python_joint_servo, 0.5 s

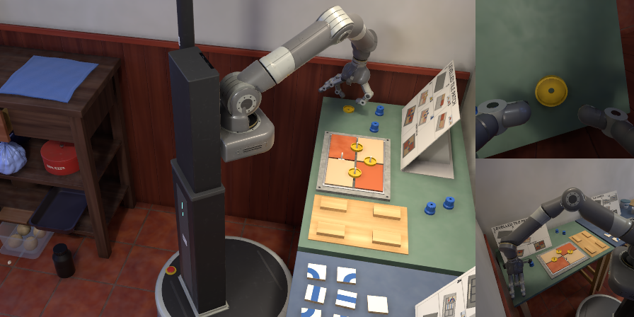R joints 2 58 32 78 -46 64 -106, 670 220 54, -5 6 -100, -56 82 8, 50, tips 0 -38 159, 30 124 157, 0 35 161, -30 124 157. Torso joints 824. Base. Camera -595 -1475 1390, 31 71 -63, 92 -40 1
arm.servo_j([0.030, 1.015, 0.565, 1.357, -0.803, 1.111, -1.853])
arm.gripper.move(0.050)
arm.move_thumb(0.000, -0.038, 0.159)
arm.move_index(0.030, 0.124, 0.157)
arm.move_middle(0.000, 0.035, 0.161)
arm.move_ring(-0.030, 0.124, 0.157)
torso.move(0.824)
base.move(0.000, 0.000, 0.000)

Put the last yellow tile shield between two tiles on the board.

arm.servo_j([0.036, 1.027, 0.566, 1.364, -0.802, 1.083, -1.852])
arm.move_index(0.030, 0.125, 0.157)
